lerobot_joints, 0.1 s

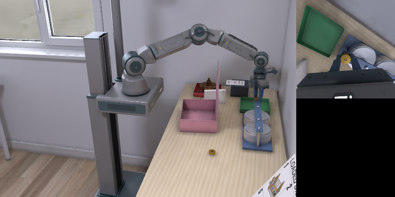R joints -29 66 -36 59 36 65 139, 718 145 129, 1 -1 -100, 58 -81 1, 31. Torso joints 597. Base. Camera 634 -1628 958, -27 86 -43, 96 27 -5
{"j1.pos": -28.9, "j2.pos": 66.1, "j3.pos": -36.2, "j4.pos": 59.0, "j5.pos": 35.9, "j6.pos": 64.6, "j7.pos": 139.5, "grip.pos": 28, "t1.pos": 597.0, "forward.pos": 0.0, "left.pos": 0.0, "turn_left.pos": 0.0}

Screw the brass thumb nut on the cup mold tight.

{"j1.pos": -29.0, "j2.pos": 66.0, "j3.pos": -36.3, "j4.pos": 59.2, "j5.pos": 35.9, "j6.pos": 64.5, "j7.pos": 139.9, "grip.pos": 44, "t1.pos": 597.0, "forward.pos": 0.0, "left.pos": 0.0, "turn_left.pos": 0.0}
